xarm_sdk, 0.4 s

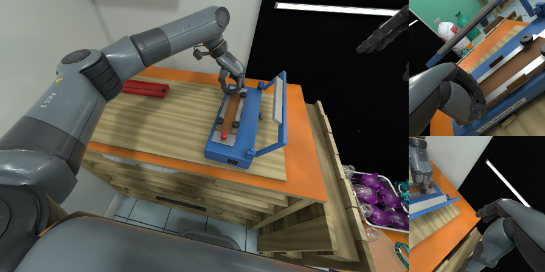R 521 -303 320, 0 0 -100, 97 26 0, 96, tips 17 -13 122, 29 106 123, 6 107 125, -18 107 121. L 636 17 111, 1 0 -100, 14 99 1, 15, tips 18 -31 123, 25 -63 125, 6 -62 124, -13 -42 57. Base. Camera 122 15 482, 59 12 -80, 19 -98 0
right.set_servo_cartesian([521.4, -302.8, 320.0, -179.9, 0.2, 105.0])
right.set_gripper_position(850)
right.move_thumb(16.9, -12.8, 121.9)
right.move_index(29.1, 106.0, 123.5)
right.move_middle(5.6, 107.0, 124.6)
right.move_ring(-18.0, 106.9, 121.1)
left.set_servo_cartesian([636.3, 16.7, 110.7, 179.6, 0.5, 171.9])
left.set_gripper_position(131)
left.move_thumb(18.2, -31.3, 123.2)
left.move_index(25.0, -63.3, 124.7)
left.move_middle(5.6, -61.9, 124.4)
left.move_ring(-13.5, -42.3, 57.2)
base.move(0.0, 0.0, 0.0)

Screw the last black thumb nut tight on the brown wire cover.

right.set_servo_cartesian([522.4, -303.4, 320.1, -179.8, 0.2, 105.0])
right.move_thumb(16.8, -12.7, 121.9)
right.move_index(29.1, 105.9, 123.5)
right.move_ring(-18.0, 106.8, 121.1)
left.set_servo_cartesian([637.3, 16.5, 110.7, 179.9, 0.3, 148.1])
left.set_gripper_position(4)
left.move_thumb(17.2, -49.2, 117.3)
left.move_index(24.0, -53.2, 121.6)
left.move_middle(5.6, -52.6, 120.4)
left.move_ring(-13.5, -43.3, 56.2)
